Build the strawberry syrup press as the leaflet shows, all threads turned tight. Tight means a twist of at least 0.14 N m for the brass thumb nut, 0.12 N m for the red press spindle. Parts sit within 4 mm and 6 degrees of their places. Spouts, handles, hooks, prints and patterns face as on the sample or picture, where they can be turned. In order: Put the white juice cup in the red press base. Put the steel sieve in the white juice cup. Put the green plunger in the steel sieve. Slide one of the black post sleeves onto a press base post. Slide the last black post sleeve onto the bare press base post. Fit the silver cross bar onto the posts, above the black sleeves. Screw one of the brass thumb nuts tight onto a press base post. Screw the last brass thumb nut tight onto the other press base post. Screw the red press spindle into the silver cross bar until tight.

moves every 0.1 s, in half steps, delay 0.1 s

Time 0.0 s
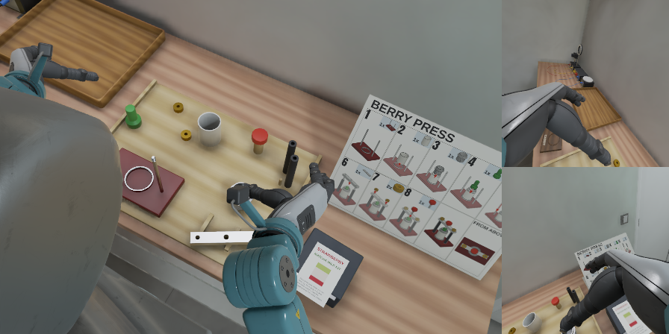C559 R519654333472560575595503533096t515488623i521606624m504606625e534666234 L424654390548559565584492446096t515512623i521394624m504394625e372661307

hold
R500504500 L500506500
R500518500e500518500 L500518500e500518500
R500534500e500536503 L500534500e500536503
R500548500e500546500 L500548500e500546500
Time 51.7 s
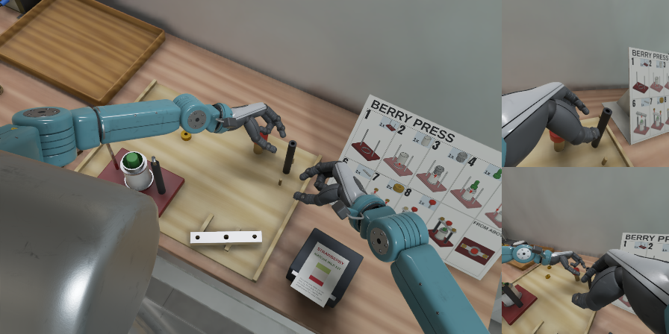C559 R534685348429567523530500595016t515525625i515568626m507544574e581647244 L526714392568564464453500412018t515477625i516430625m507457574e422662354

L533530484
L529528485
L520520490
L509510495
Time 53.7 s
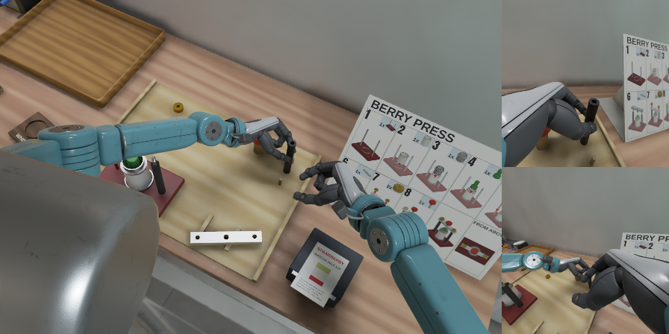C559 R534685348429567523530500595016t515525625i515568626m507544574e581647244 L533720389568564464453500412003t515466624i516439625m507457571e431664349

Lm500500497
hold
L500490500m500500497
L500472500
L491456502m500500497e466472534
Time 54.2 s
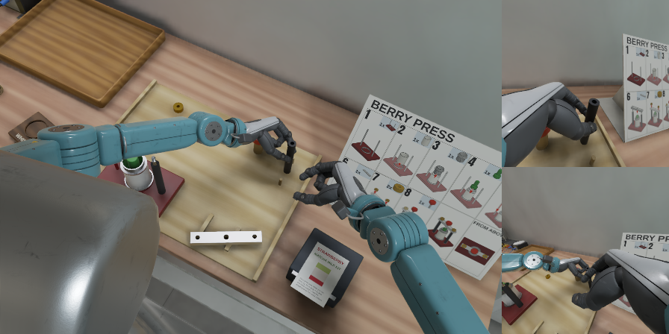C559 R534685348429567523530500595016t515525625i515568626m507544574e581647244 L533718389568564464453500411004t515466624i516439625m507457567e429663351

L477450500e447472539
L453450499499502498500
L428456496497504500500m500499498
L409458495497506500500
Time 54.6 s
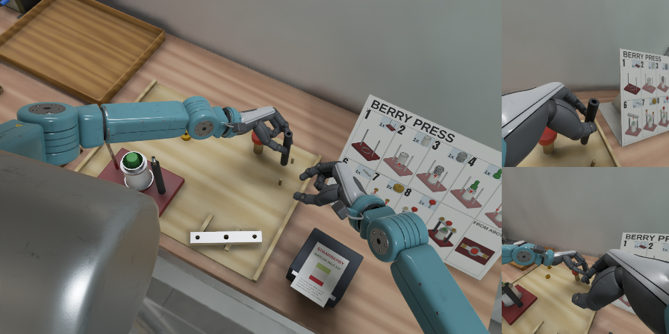C559 R534685348429566523530500595016t515525625i515568626m507544574e581648244 L528709389568564464453501412004t515466624i516439625m507457564e420660356

L402458495500506500500
L401460494500506500500
L401460494499506498500
L402458495497506500500
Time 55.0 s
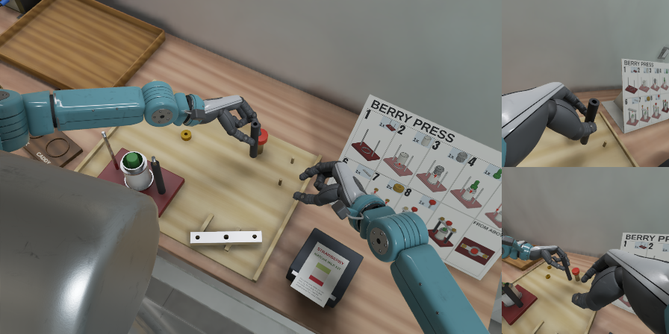C559 R534685348429566523530500595016t515525625i515568626m507544574e581647244 L508701388566564462450500413004t515466624i516439625m507456563e398656359

L401458497497506500500e406450497
L401458497500506500500e410448489
L401458497500506500500e414452481
L402460495
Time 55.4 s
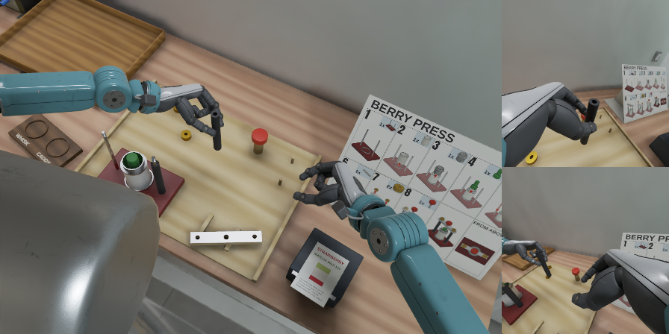C559 R534685348429566523530500595016t515525625i515568626m507544574e581647244 L485691387565564459447500415004t515466624i516439625m507456563e373644357

L402460495499506498500
L402458498499506498500
L402458498500506500500
L404460497500506500500
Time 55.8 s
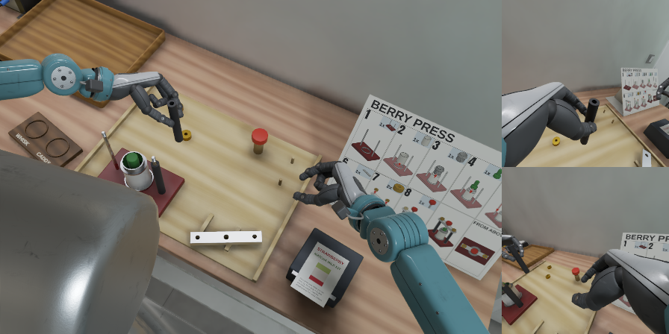C559 R534685348429566523530500595016t515525625i515568626m507544574e581647244 L466684386564564457444500417004t515466624i516439625m507456563e361638351

L404460497499506498500
L406460497497506500500t503490497m500499500
L409462498
L419472497500504500500
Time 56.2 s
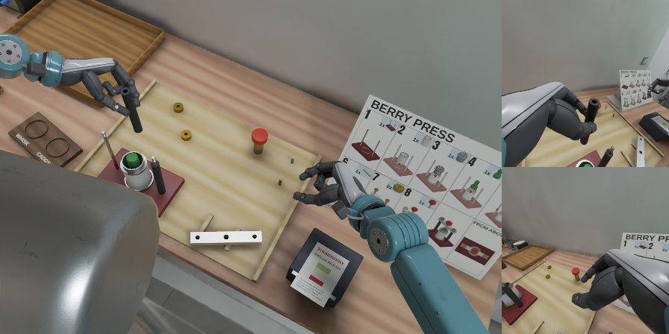C559 R534685348429566523530500595016t515525625i515568626m507544574e581647244 L446675385562564455441500419004t515466624i516439625m507455563e348628342

L432486497500504500500
L452502500500504500500
L474516500
L490522500
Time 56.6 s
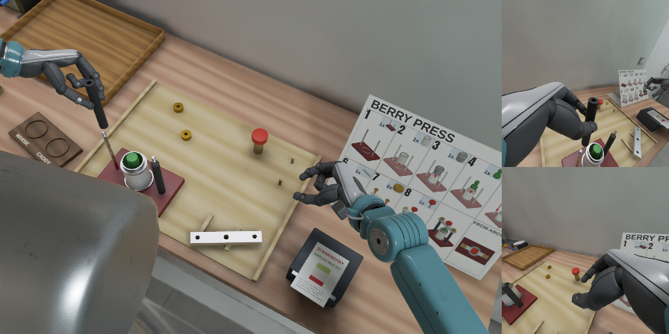C559 R534685348429566523530500595016t515525625i515568626m507544574e581647244 L431672385561564453439500420004t517466624i516439625m507455563e343619337

L497516500t500490497
L500508500
hold
hold
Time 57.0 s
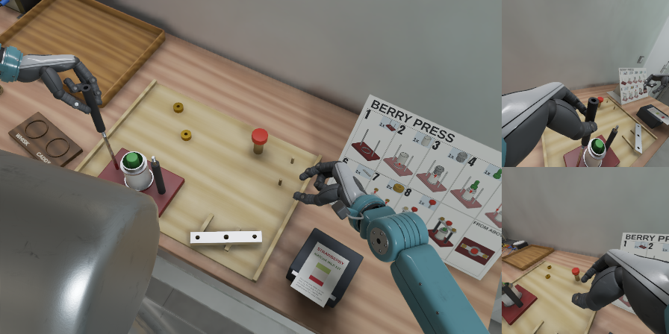C559 R534685348429567523530500595016t515525625i515568626m507544574e581647244 L430675385561564453439500421004t516466624i516439625m507455563e344619337

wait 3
L500502500
L500504500503502500500
L499508498506500501500
L499508496506500501500
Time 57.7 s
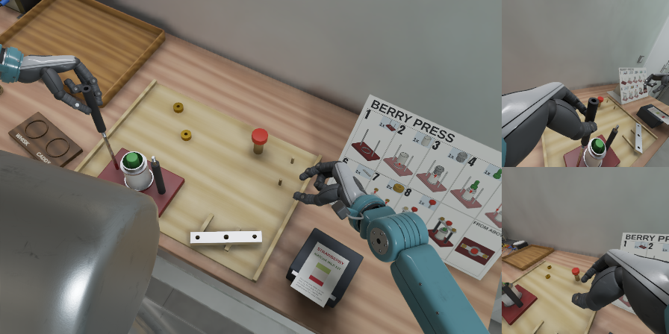C559 R534685348429567523530500595016t515525625i515568626m507544574e581647244 L430676385561564453439500421004t516466624i516439625m507455563e344620337

L499510496
L499510498
L500512500502500499500
L500512500
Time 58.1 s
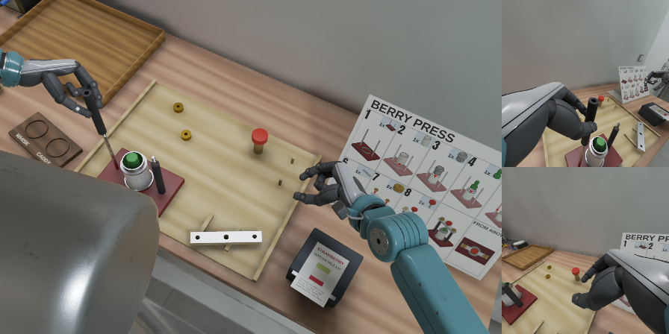C559 R534685348429567523530500595016t515525625i515568626m507544574e581647244 L430678384560566455439502421004t516466624i516439625m507455563e344620337

L500510500
L500508500
L500506500
L500504500
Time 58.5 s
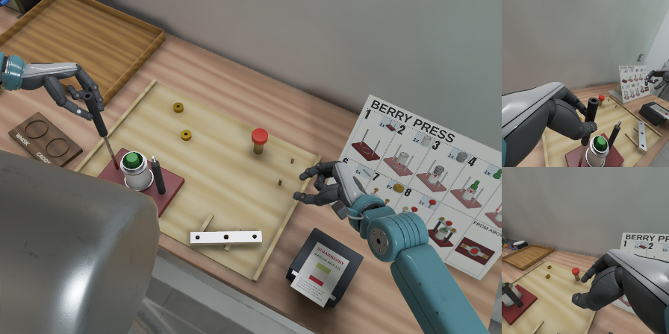C559 R534685348429567523530500595016t515525625i515568626m507544574e581647244 L430680384561566455439503421004t516466624i516439625m507455563e344621337

hold
hold
hold
L500506500
L500514500
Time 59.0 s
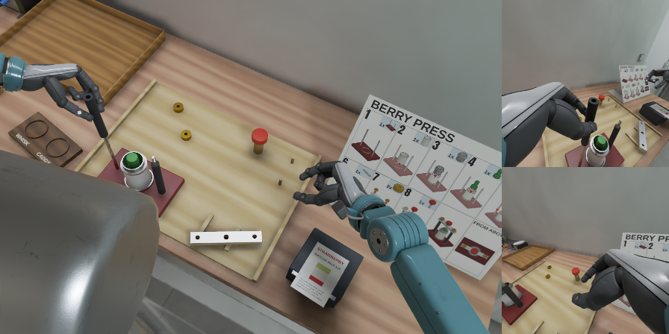C559 R534685348429567523530500595016t515525625i515568626m507544574e581647244 L430680384561566455439503421004t516466624i516439625m507455563e344621337

L500524500
L500534500
L500550500
L500564500
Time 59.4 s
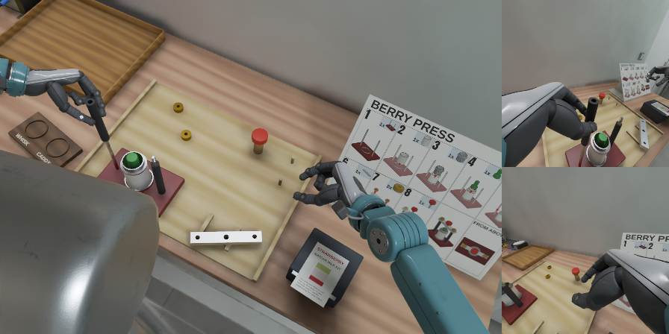C559 R534685348429567523530500595016t515525625i515568626m507544574e581647244 L430685384561566455439503421004t516466624i516439625m507455563e345624338

L500570500
L500572500
L500572500
L500570500e516556498
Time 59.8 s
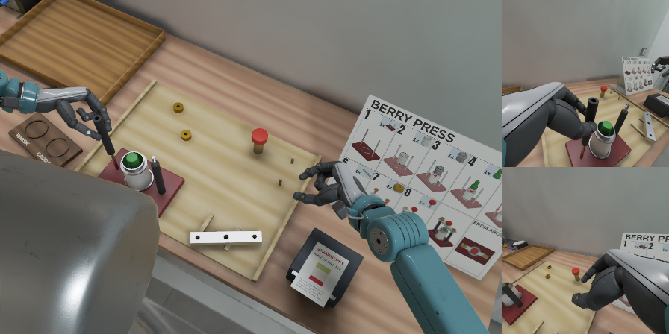C559 R534685348429567523530500595016t515525625i515568626m507544574e581647244 L430699384561565455439503421004t516466624i516439625m507455563e348632340

L499560498e514554492
L499548498e512542493
L500530500e509530493
L500520500e505522493
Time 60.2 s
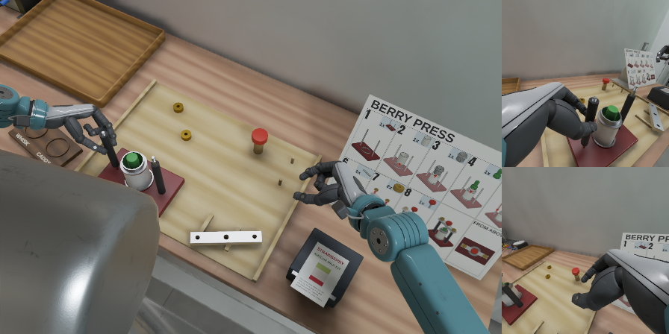C559 R534685348429567523530500595016t515525625i515568626m507544574e581647244 L430712384561565455439503421004t516466624i516439625m507455563e351643339

L500514500e503516495
L500514500t500493498i501508498e503514495
Lt500498499i500503499
Lt500501500i500499500
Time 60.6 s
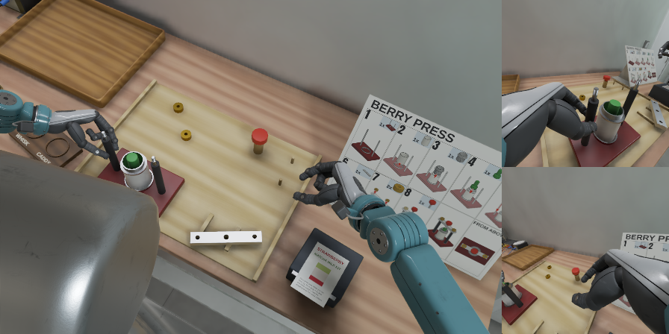C559 R534685348429567523530500595016t515525625i515568626m507544574e581647244 L430716384561566455439503421004t516466624i516439625m507455563e352647338

Lt500501500i500499500
Lt500502500i500498500
Lt500502500i500498500
Lt500506500i500494500m500500502
Lt500506500i500495500m500501505
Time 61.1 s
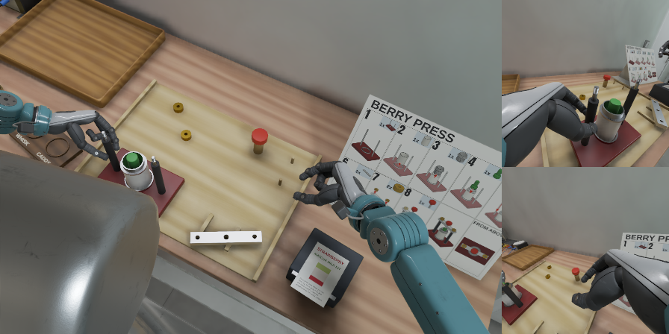C559 R534685348429567523530500595016t515525625i515568626m507544574e581647244 L430716384561566455439503421009t516469624i516436626m507455563e352648338

Lt499505500i499497500m500500506
Lm499500506
Lm499500505
Lm500500502
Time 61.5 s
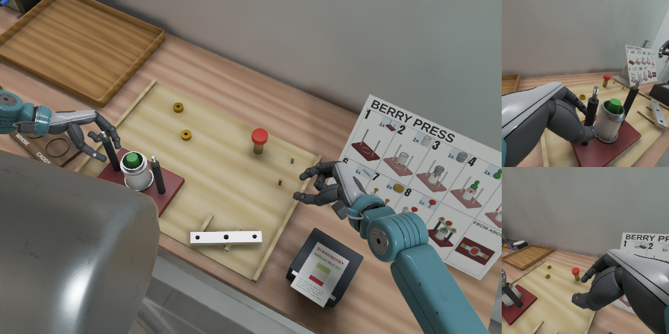C559 R534685348429567523530500595016t515525625i515568626m507544574e581647244 L430716384561566455439503421016t515474624i515431626m506455571e352648338

Lm500500502
Lm500500502
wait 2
L491490507m500501501
L483482514e493496495
L476476519m500501501e493498491
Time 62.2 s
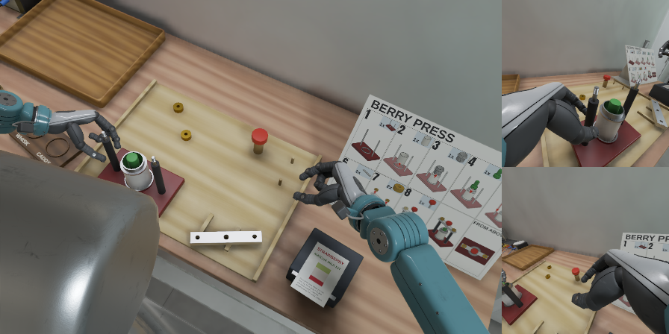C559 R534685348429567523530500595016t515525625i515568626m507544574e581647244 L429715384561566455439503421016t515475624i515431626m506456573e352647338

L475476517m500500501e493494495
L478476514e493494495
L484482512
L491490507
